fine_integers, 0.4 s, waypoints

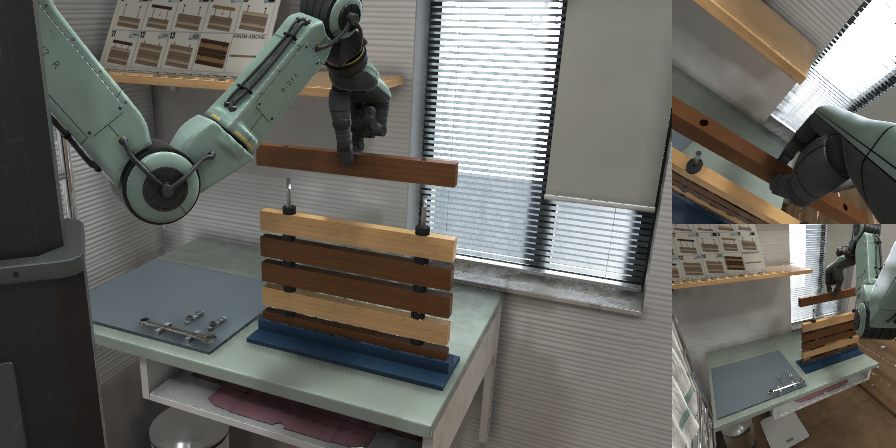R 269 -556 1107, 0 0 -100, 68 -73 0, 6, tips 19 37 149, 22 71 150, 9 54 76, -13 52 68. Base. Camera -745 -152 1342, 89 -33 -31, -34 -94 1
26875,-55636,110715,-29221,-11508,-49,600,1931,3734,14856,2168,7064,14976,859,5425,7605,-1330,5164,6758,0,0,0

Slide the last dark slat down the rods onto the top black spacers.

25958,-56223,110257,-29270,-11462,7,0,2141,5394,14384,2416,5476,14433,857,5435,7609,-1329,5173,6760,2,9,-5
